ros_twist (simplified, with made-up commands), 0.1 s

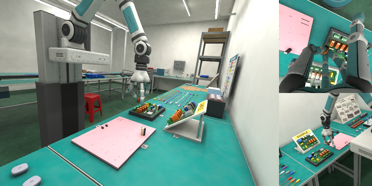R 531 52 101, 0 -1 -100, 54 84 -1, 7, tips 0 -12 146, 100 -33 140, 7 9 147, -7 9 146, -97 -32 140. Base. Camera 850 -522 275, -47 86 -22, 86 50 9

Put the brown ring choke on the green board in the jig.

twist: {linear: {x: -0.016, y: 0.221, z: -0.014}, angular: {x: 0.00, y: 0.04, z: 0.84}}
gripper: {position: 0.000}
thumb: {thumb_x: 0.000, thumb_y: 0.000, thumb_z: 0.000}
index: {index_x: 0.000, index_y: 0.000, index_z: 0.000}
middle: {middle_x: 0.000, middle_y: 0.000, middle_z: 0.000}
ring: {ring_x: 0.000, ring_y: 0.000, ring_z: 0.000}
little: {little_x: 0.000, little_y: 0.000, little_z: 0.000}
cmd_vel: {linear: {x: 0.000, y: 0.000}, angular: {z: 0.00}}
